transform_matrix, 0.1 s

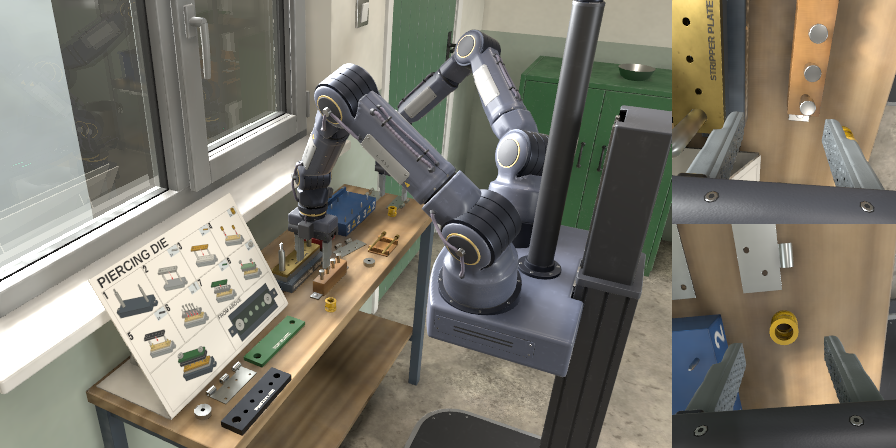R 468 -430 72, 0 0 -100, -100 1 0, 61. L 484 52 93, 0 0 -100, -100 1 0, 61. Base. Camera -135 1178 862, 39 -79 -46, -89 -45 1
right matrix: -0.013 -1.000 0.001 0.468 -1.000 0.013 0.001 -0.430 -0.001 -0.001 -1.000 0.072; gripper: 0.061
left matrix: -0.009 -1.000 0.004 0.484 -1.000 0.009 -0.001 0.052 0.001 -0.004 -1.000 0.093; gripper: 0.061
base: 0.000 0.000 0.000

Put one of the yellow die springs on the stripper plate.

right matrix: -0.013 -1.000 0.001 0.468 -1.000 0.013 -0.001 -0.430 0.001 -0.001 -1.000 0.072
left matrix: -0.009 -1.000 0.000 0.443 -1.000 0.009 0.001 0.080 -0.001 0.000 -1.000 0.091
